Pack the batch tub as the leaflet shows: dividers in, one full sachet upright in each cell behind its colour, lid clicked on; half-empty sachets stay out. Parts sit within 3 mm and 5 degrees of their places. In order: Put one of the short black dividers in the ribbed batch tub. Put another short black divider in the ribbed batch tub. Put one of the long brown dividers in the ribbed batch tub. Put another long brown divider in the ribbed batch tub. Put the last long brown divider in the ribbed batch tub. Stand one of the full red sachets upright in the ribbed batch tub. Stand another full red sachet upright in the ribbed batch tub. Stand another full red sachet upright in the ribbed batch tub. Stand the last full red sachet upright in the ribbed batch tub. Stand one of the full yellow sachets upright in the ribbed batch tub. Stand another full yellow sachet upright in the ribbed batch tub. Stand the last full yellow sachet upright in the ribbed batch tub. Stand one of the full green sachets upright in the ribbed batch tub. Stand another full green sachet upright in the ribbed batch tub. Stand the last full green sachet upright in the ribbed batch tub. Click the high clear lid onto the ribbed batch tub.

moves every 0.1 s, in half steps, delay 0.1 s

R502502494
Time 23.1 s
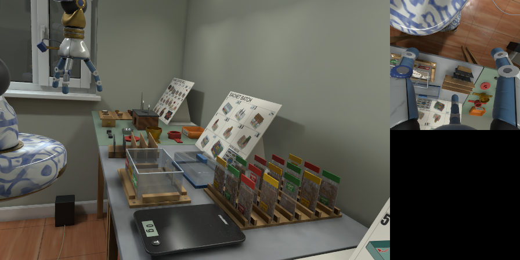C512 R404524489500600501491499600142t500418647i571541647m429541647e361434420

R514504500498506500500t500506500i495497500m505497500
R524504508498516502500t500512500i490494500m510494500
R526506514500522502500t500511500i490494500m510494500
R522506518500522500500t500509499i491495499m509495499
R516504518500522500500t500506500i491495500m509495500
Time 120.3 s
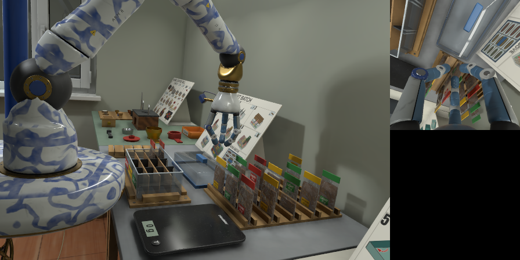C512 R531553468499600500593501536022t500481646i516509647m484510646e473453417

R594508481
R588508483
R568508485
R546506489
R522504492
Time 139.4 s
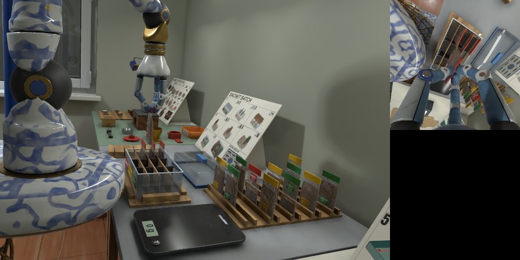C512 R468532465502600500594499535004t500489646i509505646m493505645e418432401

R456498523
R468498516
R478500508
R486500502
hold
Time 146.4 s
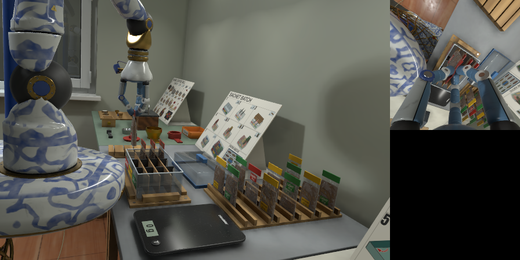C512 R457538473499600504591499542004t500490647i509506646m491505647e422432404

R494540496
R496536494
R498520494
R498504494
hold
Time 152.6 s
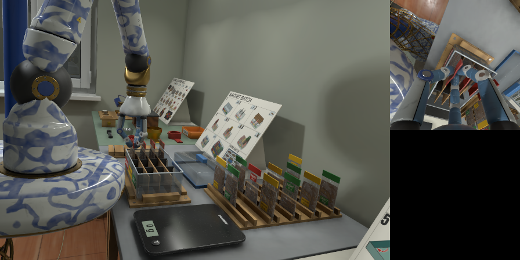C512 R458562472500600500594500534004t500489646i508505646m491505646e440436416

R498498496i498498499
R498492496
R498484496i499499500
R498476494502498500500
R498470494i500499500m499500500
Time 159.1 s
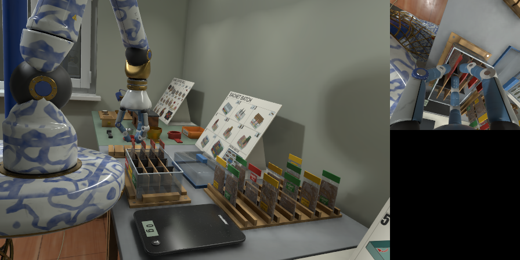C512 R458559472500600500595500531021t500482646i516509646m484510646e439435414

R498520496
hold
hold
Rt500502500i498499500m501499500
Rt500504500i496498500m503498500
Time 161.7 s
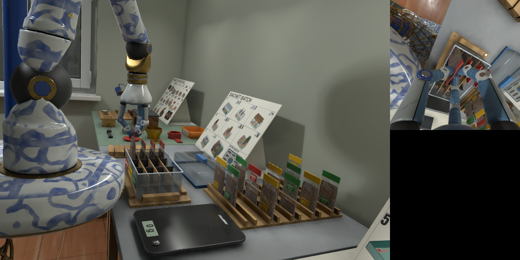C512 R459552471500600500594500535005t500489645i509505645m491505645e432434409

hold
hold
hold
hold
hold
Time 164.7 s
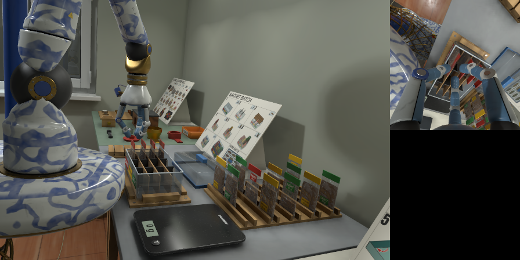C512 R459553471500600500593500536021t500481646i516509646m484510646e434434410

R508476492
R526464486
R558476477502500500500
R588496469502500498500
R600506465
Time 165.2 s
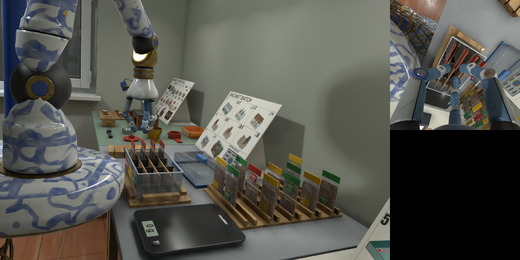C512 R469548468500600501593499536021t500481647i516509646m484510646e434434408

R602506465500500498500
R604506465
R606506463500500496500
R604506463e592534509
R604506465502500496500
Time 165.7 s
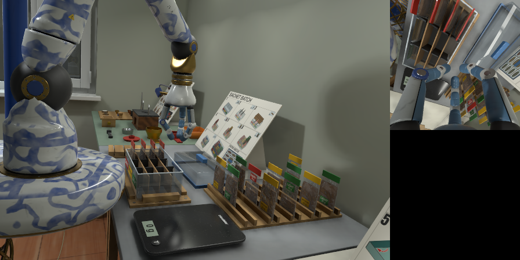C512 R498550460501600501593498536021t500481646i516509646m484510646e450438407

R604506465502500496500
R604508465
R604508467500500496500
R604508467
R604506465502500496500
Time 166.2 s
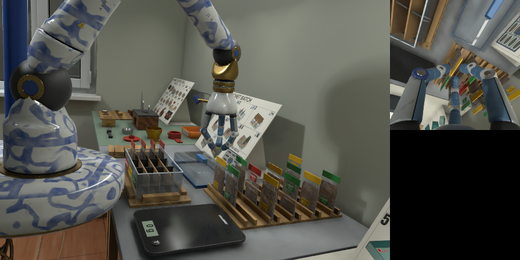C512 R527552451503600502593497535021t500481646i516509646m484510646e467446404

R604508465
R604508467502500494500
R604508467
R602508467
R602508467500500496500
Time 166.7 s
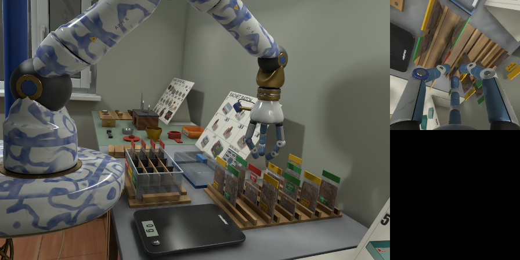C512 R557554442504600503593495535021t500481646i516509646m484510646e485461403

R600508469
R592510471502500496500
R570510475
R544506481
R518504490
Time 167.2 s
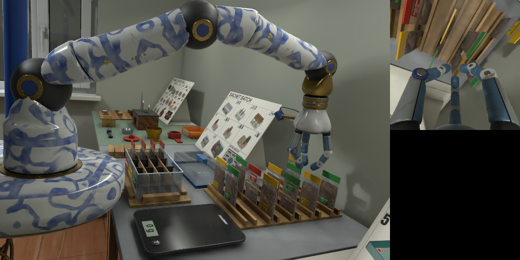C512 R581555435505600503593494535021t500481646i516509646m484510646e498484405

hold
hold
hold
hold
hold
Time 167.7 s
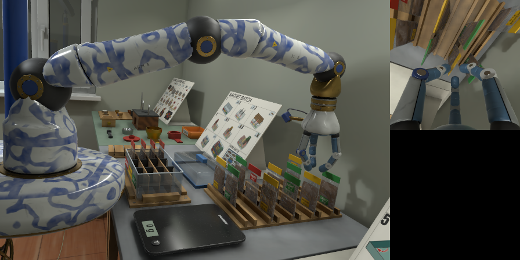C512 R584555435506600503593493535021t500481646i516509646m484510646e499485406

hold
R490502498
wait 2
R488506494
R490520494500500498500
R494532494500500496500
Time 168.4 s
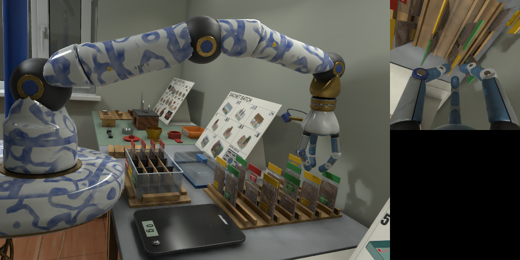C512 R583556435506600503593493535021t500481646i516509646m484510646e499485406

R494538494
R492536494
R492522496
hold
R492502496
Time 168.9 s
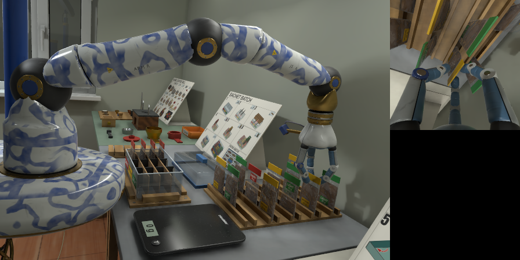C512 R584564435508600503593492535021t500481646i516509646m484510646e499486405

Rt500503500i499499500m502499500
Rt500505500i497498500m504498500
R492500496t500505500
Rt500505500i496498500m504498500
Ri496498500m504497500
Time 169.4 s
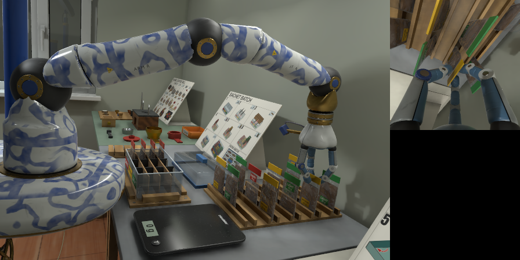C512 R584564435508600503593492535013t500487647i513508646m487508646e499486405

Rt500501499i499499499m502499499
Rt500502499i498498499m503498499
Rt500502499i498499499
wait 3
R490494496
R488486494
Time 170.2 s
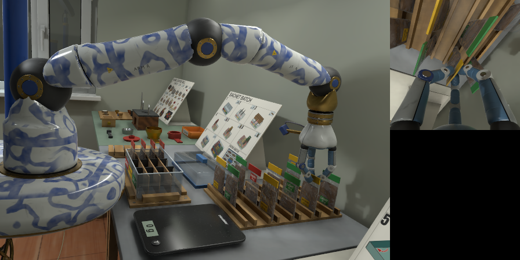C512 R584564435508600503593492535005t500490646i510506645m491506646e499486405

R486472494
R484458494
R482440492
R478426490
R474420490
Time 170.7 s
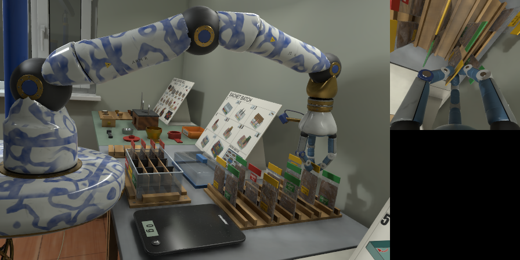C512 R582552434508600503593491535005t500490646i510506645m491506646e495477404

R472422492
R466434494
R460448497
R452464505500498502500e490486516
R444480513e486482516
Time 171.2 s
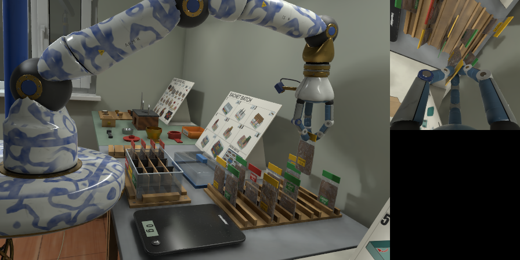C512 R574533434508600503593491535005t500490646i510506645m491506646e487464401

R434492515500500502500
R420498521
R410500525500500504500
R402500527
R398500531500500504500
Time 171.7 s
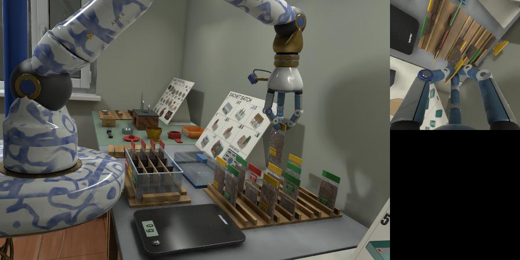C512 R554532441507600502593493535005t500490646i510506645m491506646e472449401

R396498531
R396500531500500504500
R394500531500500506500
R394500531500498506500
R394500531
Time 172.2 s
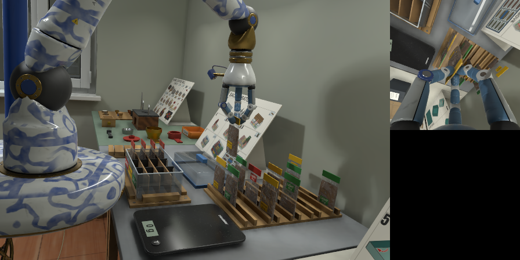C512 R525532450505600501593495535005t500490646i510506645m491506646e453438403

R396498529500500504500
R400498527500500506500
R408498525
R416498523500498504500
R428498519
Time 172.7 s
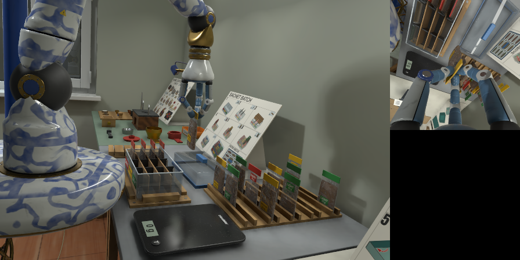C512 R499532458503600501593497535005t500490646i510506645m491506646e436433404

R442500515500500504500
R458500507
R470500504
R480500500
R488498498
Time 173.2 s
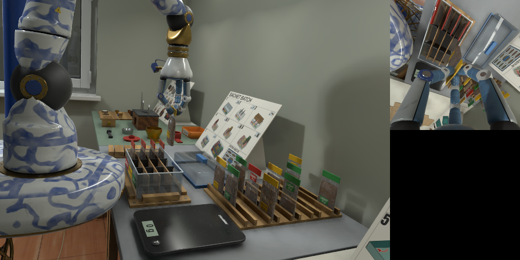C512 R487532463501600500593499536005t500490646i510506645m491506646e431433404

R494498496500500502500
hold
hold
hold
hold
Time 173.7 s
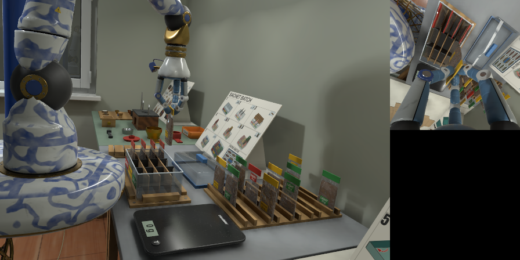C512 R486531463501600500593499535005t500490646i510506645m491506646e431433404

hold
R498498492
hold
hold
hold
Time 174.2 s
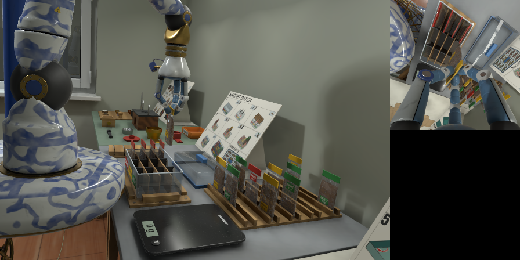C512 R486531463501600500594499535005t500490646i510506645m491506646e431433404

hold
hold
hold
R496510492500498500500
R494520492500496500500
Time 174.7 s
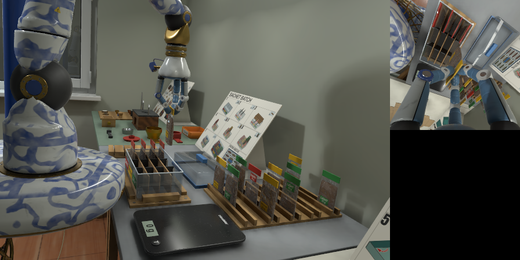C512 R486532463501600500593499536005t500490646i510506645m491506646e431433404

R494532494500496500500
R494540494500496500500
R496544494
R496546494502498500500
R496546494502498500500
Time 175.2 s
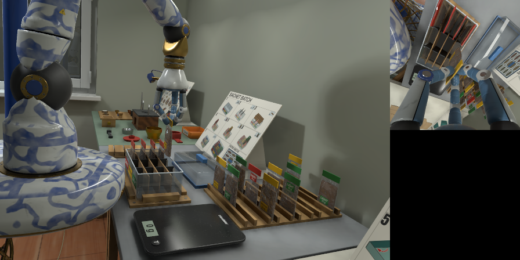C512 R486542462501600500592500538005t500490646i510506645m491505646e437434406

R496540494
R496524496
hold
hold
hold
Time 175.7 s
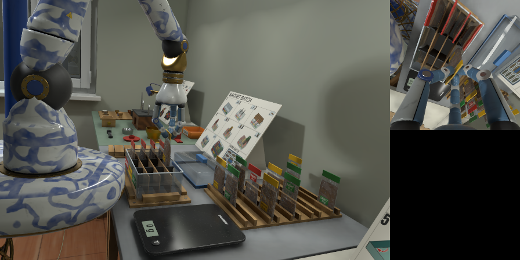C512 R485549462501600500592499539005t500490646i510506645m491505646e441435407

hold
hold
hold
R498514496500498500500
R500530496
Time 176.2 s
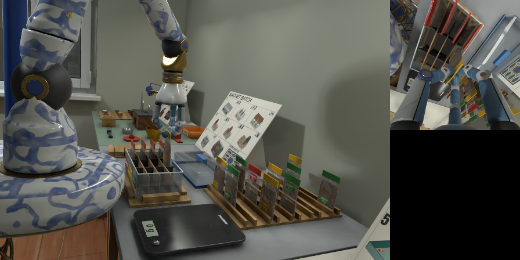C512 R485550462501600500592499539005t500490646i510506645m491505646e442435408

R500540494500496500500
R500542494
R500536496502498500500
R500528496502498500500e556526525
R498518496e546524523
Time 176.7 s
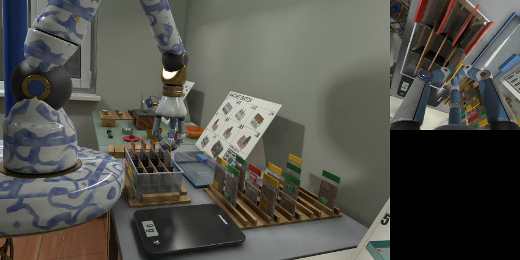C512 R486560462500600500591500541005t500490646i510506645m491505646e451438410

hold
R496500496t500499500i501500500m499500500
Rt500496501i503501501m497502501
Rt500494501i505502501m495503501
Ri504502501
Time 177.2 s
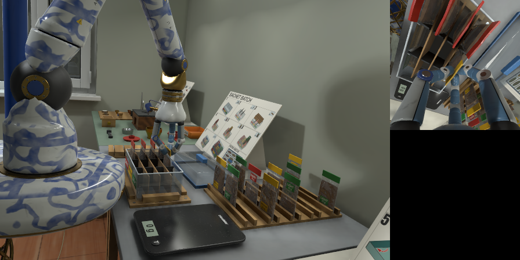C512 R486562462501600500591499542009t500487646i511506646m489506646e451439410

hold
R498496496t500497500i502502500m497501500
R498482496t500497500i503502500m497501500
R498466498500502500500
R498462498500506500500
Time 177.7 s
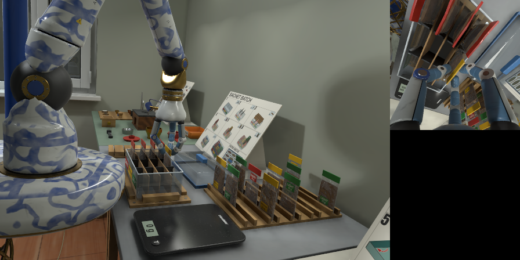C512 R486559462501600500591499541020t500482647i515509646m484509646e448437409

R498466498500510502500
R498478496500508502500
R498492496
hold
hold
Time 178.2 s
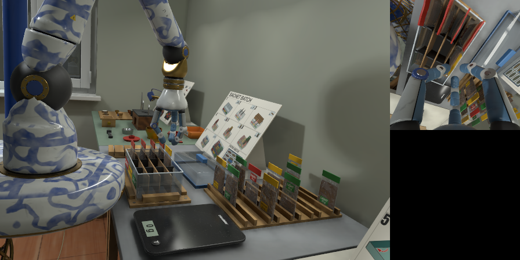C512 R486553462500600500593500536022t500481647i517510646m484509647e445436408

R508480494
R524464490
R554476483
R584498477502502500500
R600508475
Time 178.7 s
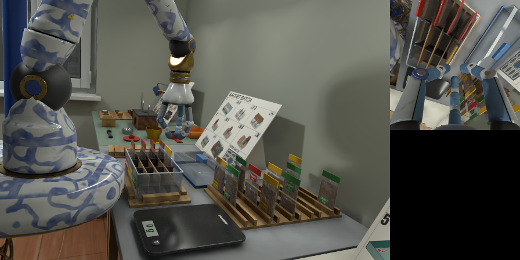C512 R495549460500600500593500536022t500481647i517510646m484509647e449437407

R602510475
R600510475
R602512473
R602512475
R604510475
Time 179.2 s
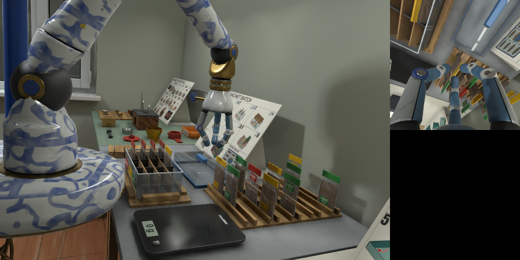C512 R524552454499600500594501535022t500481647i517510646m484509647e468447406

R602510475e588574517
R602512475
R600512475
R592510477502500498500
R574510481
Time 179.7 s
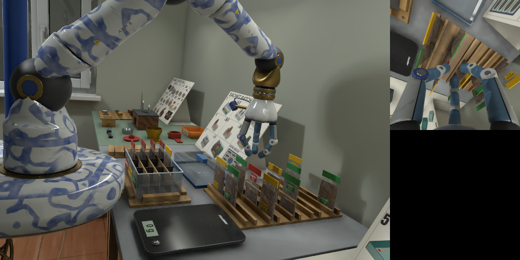C512 R552554448499600500594501535022t500481647i517510646m484509647e486463405

R552508487
R524504492
R504502496500500498500
hold
hold
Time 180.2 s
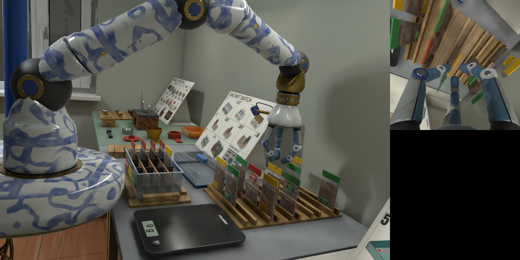C512 R562555446499600501594501535022t500481647i517510646m484509647e490469406

R496500496
hold
hold
R496500498
hold
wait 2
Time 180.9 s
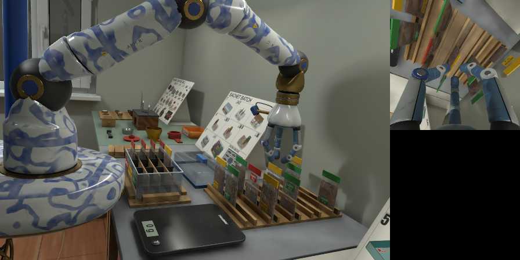C512 R562555447499600500594500535022t500481647i517510646m484509647e490468406

R496518496
R496534496500500498500
R498540496
R498536496
R496522496
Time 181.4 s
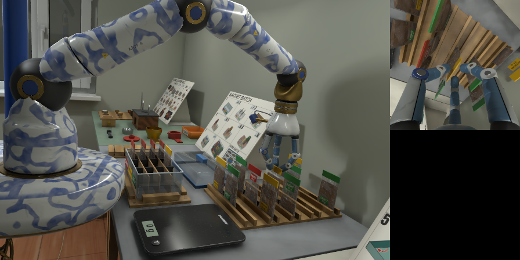C512 R563563446500600500594500535022t500481647i517510646m484509647e491471407

hold
hold
Rt500503500i498499500m502499500
Rt500505500i496498500m504498500
Rt500505500m504498500
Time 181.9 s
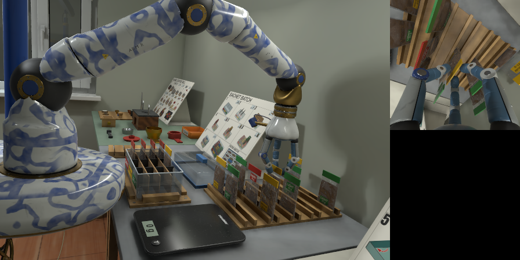C512 R563564446500600500594500535018t500483647i515509646m485508647e491471406

Rt500505500i496498500m505498500
Ri496497500m504498500
Rt500502499i497498499m503498499
Rt500501500i499499500m501499500
Rt500502499i498499499m503498499
hold
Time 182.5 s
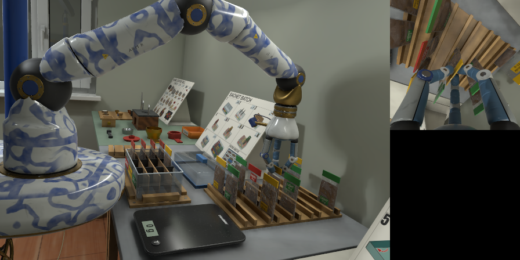C512 R563564446500600500594500535007t500489646i511506646m490506646e491471406

Ri498499499
hold
hold
hold
hold
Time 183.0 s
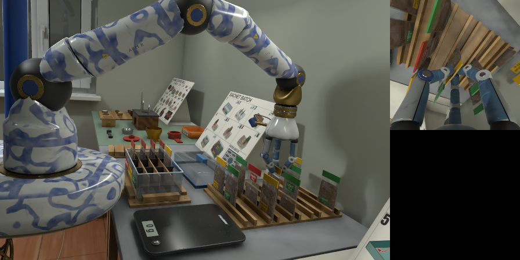C512 R563564446500600500594500535005t500489646i509506645m491505646e491471406

R496494496
R496484496
R496466496
R496448496
R496430496
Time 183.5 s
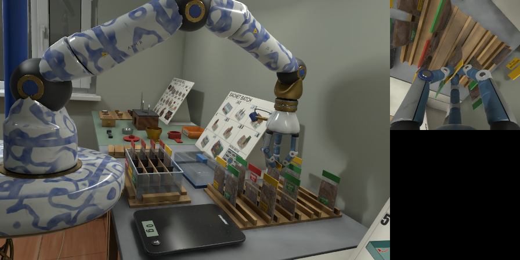C512 R563556446500600500594499535004t500489646i509506645m492505646e490468406

R494418496t500501500
R488416496
R482422498
R472438500
R460454501
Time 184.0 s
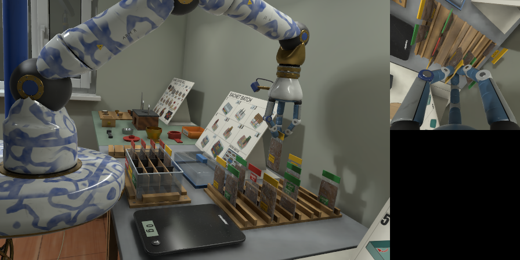C512 R559535447501600500594499535004t500490646i509506645m492505646e483460406

R446472503
R432488507
R416496511e474478514
R406498511i500500501
R398500511500500502500i501500501m500500499
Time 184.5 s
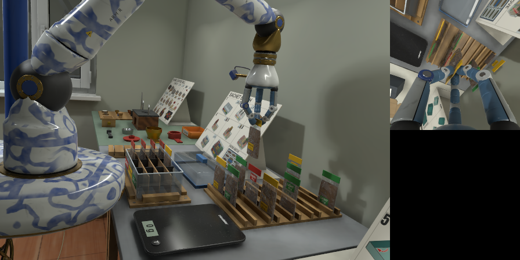C512 R540531450501600500594499535005t500490646i509506646m491505646e468447403

R392500513
R390500515
R388500513m500500501
R388498513
R390498513m501499500
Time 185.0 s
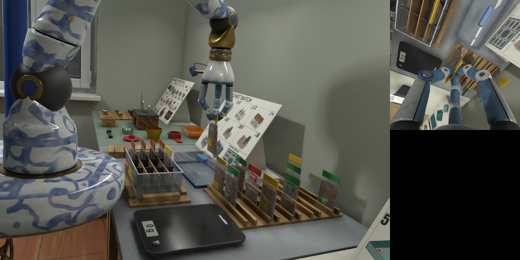C512 R511531455501600500594499535005t500490646i510506646m491505646e446436404

R396500511
R402500509
R412498509500498504500
R424498507
R442498503
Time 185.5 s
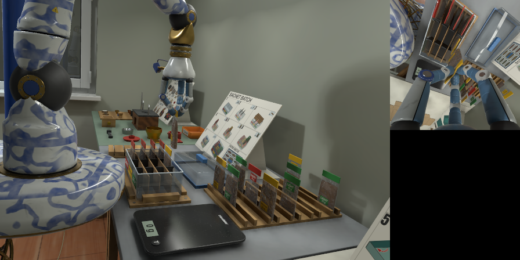C512 R486531459501600500594499535004t500490646i510506646m492505646e428433403

R456498501m499500500
R470500498
R480500498
R488500496
hold
